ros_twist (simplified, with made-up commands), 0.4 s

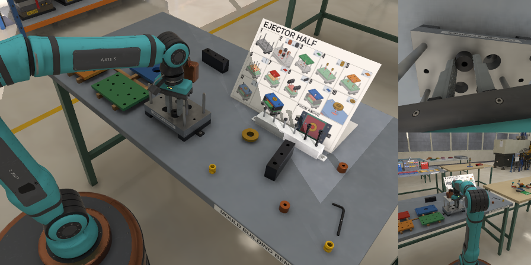R 495 -65 71, 0 0 -100, -46 89 0, 26. Base. Camera 14 -788 793, 46 56 -69, 78 -62 1

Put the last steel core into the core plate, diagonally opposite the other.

twist: {linear: {x: 0.000, y: 0.000, z: -0.010}, angular: {x: 0.00, y: 0.00, z: 0.00}}
gripper: {position: 0.000}
cmd_vel: {linear: {x: 0.000, y: 0.000}, angular: {z: 0.000}}
